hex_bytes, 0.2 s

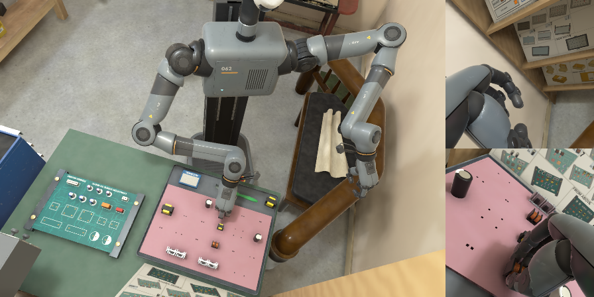R 109 1127 365, 0 100 0, -29 0 -96, 14, tips 17 30 124, 25 60 125, 6 62 125, -13 40 60. L 562 981 415, 0 100 -1, -36 1 93, 11, tips 17 -28 107, 26 -65 109, 6 -44 75, -13 -40 66. Base. Camera 1164, 7 87 49, 100 -8 0

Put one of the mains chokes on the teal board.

7E980570C800800800FFF8008008008008008008008008007FF80D7E1800800800800800800E34800800800800800800800800800800800800800800800
